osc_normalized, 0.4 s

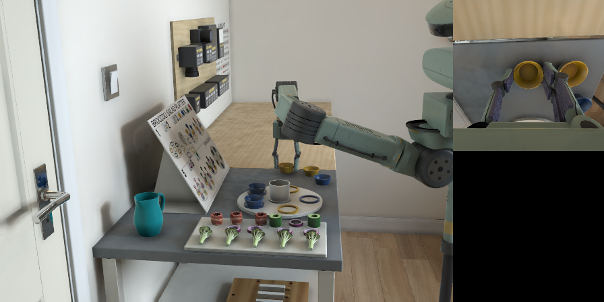R 597 -322 36, 0 0 -100, -99 14 0, 53. Base. Camera 647 1368 545, 9 -96 -26, -100 -8 -3

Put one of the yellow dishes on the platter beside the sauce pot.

[-0.001, 0.456, 0.205, 0.000, 0.000, 0.000, 0.19, 0.000, 0.000, 0.000]
